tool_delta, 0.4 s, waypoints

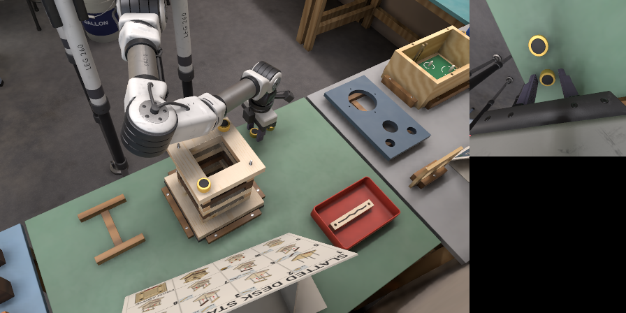R 114 826 652, 0 100 1, 52 1 -85, 42. Base. Camera 841, 5 83 56, 100 -6 0

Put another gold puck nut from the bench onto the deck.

R500500500499500500460 B500500500
